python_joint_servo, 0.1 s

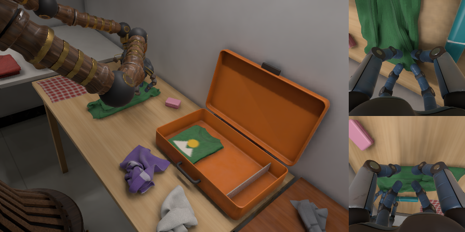R joints 19 46 -75 81 43 -85 -84, 708 38 129, 11 11 -99, -74 68 0, 42, tips 0 -32 178, 28 0 176, 0 30 177, -30 0 177. L joints 28 53 -70 34 79 -65 -38, 829 257 37, 7 -41 -91, -82 50 -29, 34, tips 0 27 179, 27 0 179, 0 -27 179, -27 0 179. Torso joints 500. Base. Camera 101 -931 850, 52 59 -61, 79 -61 8
right.servo_j([0.337, 0.800, -1.313, 1.407, 0.747, -1.478, -1.460])
right.gripper.move(0.042)
right.move_thumb(0.000, -0.032, 0.178)
right.move_index(0.028, 0.000, 0.176)
right.move_middle(0.000, 0.030, 0.177)
right.move_ring(-0.030, 0.000, 0.177)
left.servo_j([0.488, 0.931, -1.217, 0.594, 1.385, -1.140, -0.668])
left.gripper.move(0.034)
left.move_thumb(0.000, 0.027, 0.179)
left.move_index(0.027, 0.000, 0.179)
left.move_middle(0.000, -0.027, 0.179)
left.move_ring(-0.027, 0.000, 0.179)
torso.move(0.500)
base.move(0.000, 0.000, 0.000)

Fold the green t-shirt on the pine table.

right.servo_j([0.350, 0.788, -1.335, 1.453, 0.741, -1.532, -1.445])
right.gripper.move(0.050)
right.move_thumb(0.000, -0.035, 0.178)
right.move_index(0.035, 0.000, 0.179)
right.move_middle(0.000, 0.035, 0.179)
right.move_ring(-0.035, 0.000, 0.179)
left.servo_j([0.466, 0.927, -1.212, 0.603, 1.375, -1.131, -0.639])
left.gripper.move(0.035)
